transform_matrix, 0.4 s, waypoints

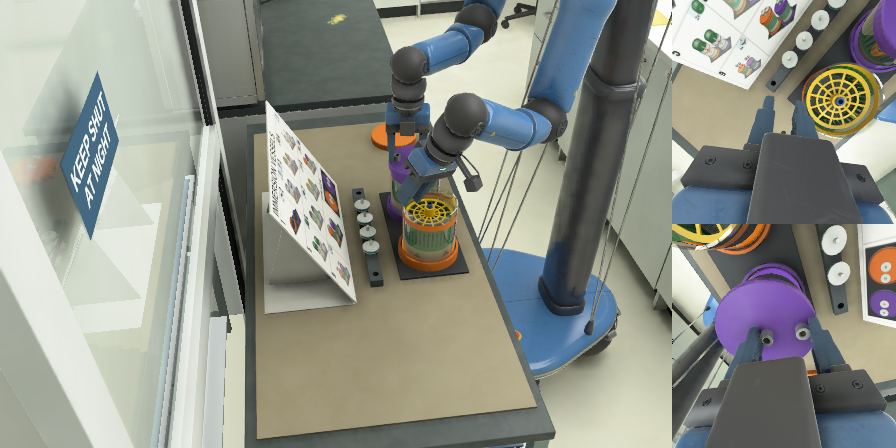R 453 220 170, 0 1 -100, 98 -20 0, 58. L 486 434 220, 38 -20 -90, -84 -48 -25, 25. Base. Camera 698 1459 1026, -5 -77 -64, -99 10 -5
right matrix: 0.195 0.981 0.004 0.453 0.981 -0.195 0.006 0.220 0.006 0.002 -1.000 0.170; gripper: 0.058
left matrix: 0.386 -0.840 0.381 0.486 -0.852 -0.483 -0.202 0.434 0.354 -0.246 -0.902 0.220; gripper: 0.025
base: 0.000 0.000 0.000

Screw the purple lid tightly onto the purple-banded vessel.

right matrix: 0.501 0.865 0.003 0.450 0.865 -0.501 -0.005 0.212 -0.003 0.005 -1.000 0.154; gripper: 0.048
left matrix: 0.387 -0.841 0.379 0.488 -0.851 -0.484 -0.203 0.436 0.354 -0.244 -0.903 0.219
